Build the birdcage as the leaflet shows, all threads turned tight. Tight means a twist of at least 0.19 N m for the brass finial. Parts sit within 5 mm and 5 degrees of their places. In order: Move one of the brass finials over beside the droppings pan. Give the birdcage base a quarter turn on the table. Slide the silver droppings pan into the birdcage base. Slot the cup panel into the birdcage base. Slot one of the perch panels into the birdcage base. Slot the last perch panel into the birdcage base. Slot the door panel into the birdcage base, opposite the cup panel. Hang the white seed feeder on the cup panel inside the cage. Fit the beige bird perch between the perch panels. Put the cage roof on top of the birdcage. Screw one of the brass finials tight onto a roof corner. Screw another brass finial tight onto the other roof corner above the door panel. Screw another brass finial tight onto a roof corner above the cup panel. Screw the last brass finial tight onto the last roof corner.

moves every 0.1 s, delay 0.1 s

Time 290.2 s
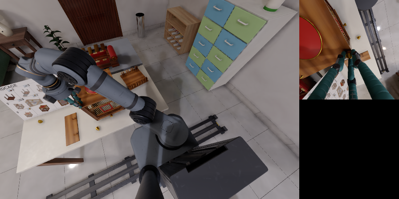C560 R389648325499600500557500418023e444559310

R499502503499552500500
R499502503499552499500
R499501503499552499500
R498501503500552500500
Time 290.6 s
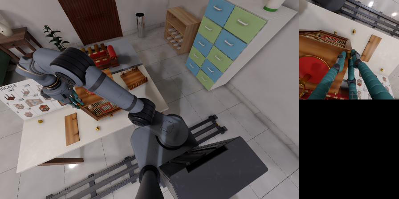C560 R389648325499600499484499401023e444559309

R498501503500552500500
R498502503500552500500
R498501503500552500500
R498501503500552499500
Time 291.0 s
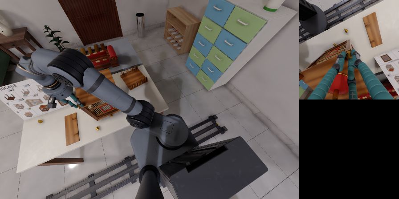C560 R389648325499600499420499440023e443558307

R498502503500551499500
R499502503500552500500
R499501503500552500500
R499501503500552500500
